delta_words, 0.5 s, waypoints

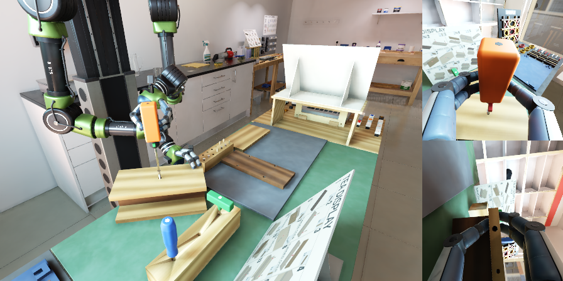R -60 439 635, 68 0 -73, 0 -100 0, 8, tips 0 -9 144, 12 16 146, -12 16 146. L -171 249 575, 14 38 -91, -99 1 -15, 35, tips 0 26 145, 12 -25 145, -12 -25 145. Base. Camera 534, -1 46 89, 100 1 0

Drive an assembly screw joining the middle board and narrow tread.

R left 1 tipaway 0 close 8t500535475i500465480m500465479 L down 9 tipaway 1 close 15t500460479i500536483m500535484 B500500500
